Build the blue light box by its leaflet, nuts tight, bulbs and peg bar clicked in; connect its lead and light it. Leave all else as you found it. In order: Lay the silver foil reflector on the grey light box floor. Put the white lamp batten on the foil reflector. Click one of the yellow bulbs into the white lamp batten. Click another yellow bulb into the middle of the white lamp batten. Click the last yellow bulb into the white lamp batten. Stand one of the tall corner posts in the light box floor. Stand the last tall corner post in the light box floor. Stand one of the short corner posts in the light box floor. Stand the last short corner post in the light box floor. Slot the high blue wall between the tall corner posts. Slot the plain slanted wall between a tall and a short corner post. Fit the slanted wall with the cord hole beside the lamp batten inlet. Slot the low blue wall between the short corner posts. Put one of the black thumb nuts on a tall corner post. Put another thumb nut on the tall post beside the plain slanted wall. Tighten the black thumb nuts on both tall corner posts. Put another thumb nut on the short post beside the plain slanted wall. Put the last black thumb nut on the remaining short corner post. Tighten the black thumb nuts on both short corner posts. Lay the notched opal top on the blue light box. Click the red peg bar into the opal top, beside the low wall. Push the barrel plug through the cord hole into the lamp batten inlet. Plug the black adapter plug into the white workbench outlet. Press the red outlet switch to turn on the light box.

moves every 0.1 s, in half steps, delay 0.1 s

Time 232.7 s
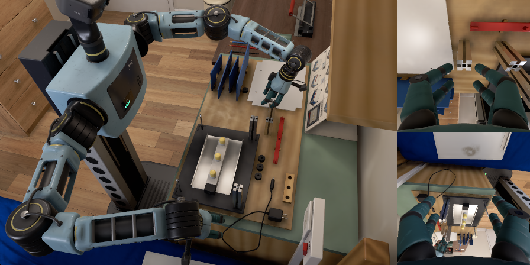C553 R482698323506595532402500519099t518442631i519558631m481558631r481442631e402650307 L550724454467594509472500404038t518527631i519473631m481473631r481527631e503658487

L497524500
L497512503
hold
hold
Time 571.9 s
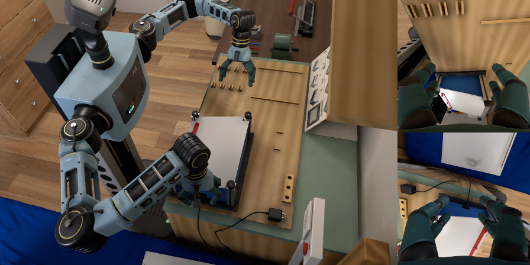C553 R485702346501600496400501496052t519467632i519535632m481536632r481466631e420667312 L521707471489595470593500464100t519558631i519442631m481442631r481558631e478670545

R608490495484426495500t500500499i500498500m500498500r500502500 L545430578496506502500
R606496493484426492500t500498500 L536444563496506502500
R606500493485426490500t500497501 L521474540
R606500493486426489500 L511500522
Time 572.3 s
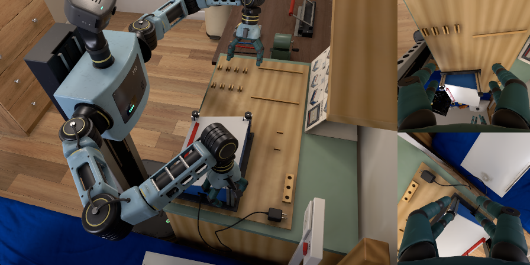C553 R503699345506599489411500455045t519469630i519531631m481531631r481469631e434665318 L529695484486593467592500461100t519558631i519442631m481442631r481558631e477667545

R609508493487426487500i500501500 L502510507
R608520495489426486500
R601550497490428484500
R585578500491432485500
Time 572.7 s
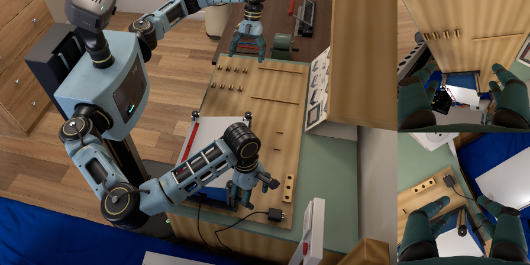C553 R522701343516598487437500423047t519468631i519532631m481532631r481468631e443665324 L530696487486593466592500460100t519558631i519442631m481442631r481558631e477667545

R559604504493444487500
R532618508496458489500
R514614509
R505600509499488494500
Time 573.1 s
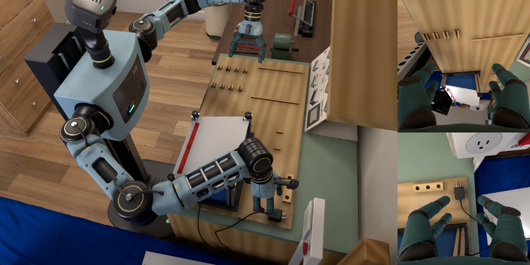C553 R534715344525596491466500406048t519468631i519532631m481532631r481468631e447671326 L531696487486593467592500460100t519558631i519442631m481442631r481558631e477667545

R501576508
R499556507
R499534504
hold
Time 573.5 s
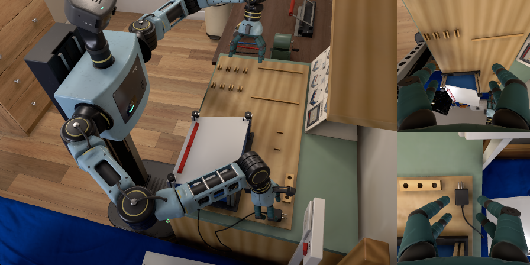C553 R535730346528596492471500404048t519468631i519532631m481532631r481468631e446677327 L531696487486593467592500460100t519558631i519442631m481442631r481558631e477667545

R497506500
hold
hold
hold
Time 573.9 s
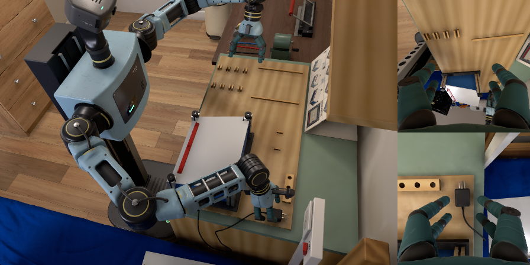C553 R535732346528596492471500404048t519468631i519532631m481532631r481468631e446677327 L530696487486593467592500460100t519558631i519442631m481442631r481558631e477667545

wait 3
R497498497
L497500497
hold
hold
L498498499
hold
hold
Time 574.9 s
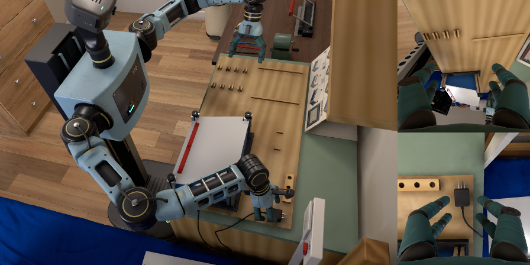C553 R535732346528596492471500404048t519468631i519532631m481532631r481468631e446677327 L531696487486593467592500460100t519558631i519442631m481442631r481558631e477667545

R497524503500496500500
R495546506500494500500
R495560506
R497552503
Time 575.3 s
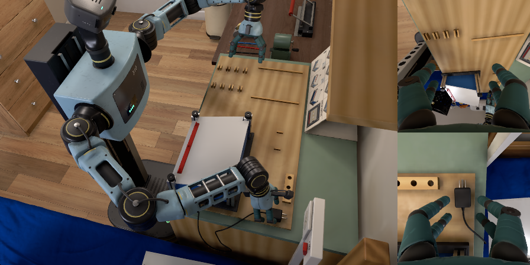C553 R535736346528596492473500404048t519468631i519532631m481532631r481468631e446679327 L531696487486593467592500460100t519558631i519442631m481442631r481558631e477667545

R497534500
R497516500
hold
hold
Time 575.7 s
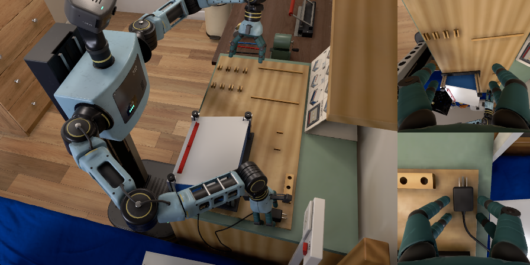C553 R535742346528596492473500404048t519468631i519532631m481532631r481468631e446681327 L531696487486593467592500460100t519558631i519442631m481442631r481558631e477667545

Rt500506500i500494500m500494500r500506500
Rt500503500i500494499m500494499r500506499
Rt500514497i500478494m500478494r500523494
Rt500526490i500462483m500462483r500539483
Rr500534484
